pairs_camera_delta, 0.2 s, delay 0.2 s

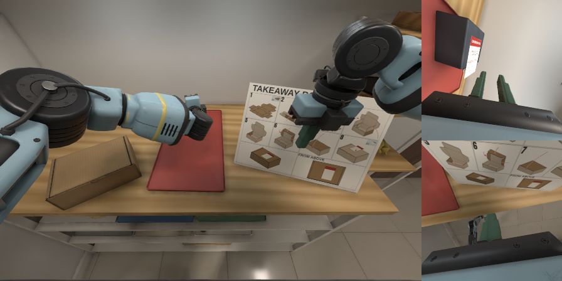R 228 5 385, -2 70 71, 100 0 2, 0. L -83 -155 633, -23 -53 82, -6 -83 -55, 26. Base. Head 0 45. Camera 494, 0 -71 -71

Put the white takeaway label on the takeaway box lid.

R: position x=-1 y=+0 z=+0 rotation rx=-0.1 ry=+0.1 rz=-0.1 grip=+1 | L: position x=-1 y=+0 z=+1 rotation rx=+0.0 ry=+0.1 rz=+0.0 | base forward=-1 left=-3 turn_left=-1.7
